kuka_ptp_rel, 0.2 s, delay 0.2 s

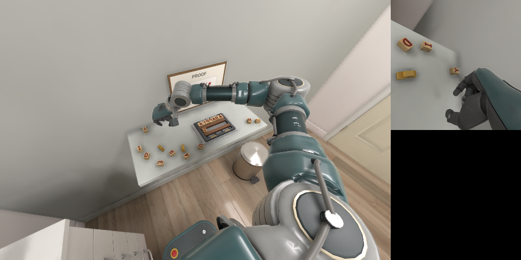R joints 86 54 -94 107 75 -47 -4, 565 -123 915, 18 -13 -98, 55 84 -1, 17, tips 15 24 124, 15 69 125, 7 44 74, -10 40 66, -21 39 59. Torso joints 664. Camera 121 -42 1381, 56 -31 -77, -49 -87 0

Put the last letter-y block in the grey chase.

PTP_REL {A1 -2.45, A2 -5.94, A3 2.90, A4 -7.91, A5 8.60, A6 -1.56, A7 -18.71}
GRIP(17.6)
